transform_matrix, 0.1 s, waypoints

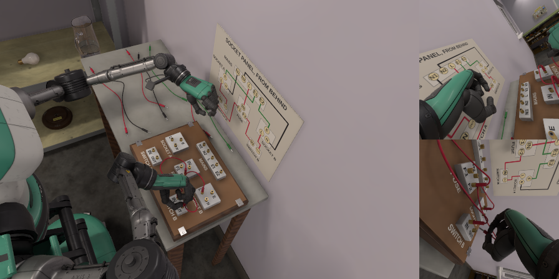R 485 -180 86, 13 -72 -69, 99 9 9, 0, tips 19 37 106, 19 54 107, 6 45 62, -10 43 56, -22 42 50. L 670 37 163, 24 -51 -82, -35 75 -57, 5, tips 18 -32 106, 18 -62 108, 6 -43 74, -10 -40 66, -21 -39 60. Base. Camera 313 -462 900, 35 46 -82, 87 -48 10
right matrix: 0.004 0.991 0.131 0.485 0.693 0.092 -0.715 -0.180 -0.721 0.094 -0.687 0.086; gripper: 0.000; thumb: 0.019 0.037 0.106; index: 0.019 0.054 0.107; middle: 0.006 0.045 0.062; ring: -0.010 0.043 0.056; little: -0.022 0.042 0.050
left matrix: -0.907 -0.347 0.240 0.670 -0.422 0.747 -0.513 0.037 -0.001 -0.567 -0.824 0.163; gripper: 0.005; thumb: 0.018 -0.032 0.106; index: 0.018 -0.062 0.108; middle: 0.006 -0.043 0.074; ring: -0.010 -0.040 0.066; little: -0.021 -0.039 0.060
base: 0.000 0.000 0.000

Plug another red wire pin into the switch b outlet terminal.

right matrix: -0.040 0.996 0.079 0.484 0.589 0.087 -0.803 -0.189 -0.807 0.015 -0.591 0.089; thumb: 0.020 0.043 0.103; index: 0.020 0.048 0.105; little: -0.021 0.041 0.051
left matrix: -0.905 -0.354 0.237 0.670 -0.426 0.748 -0.508 0.037 0.003 -0.561 -0.828 0.163; middle: 0.006 -0.044 0.073
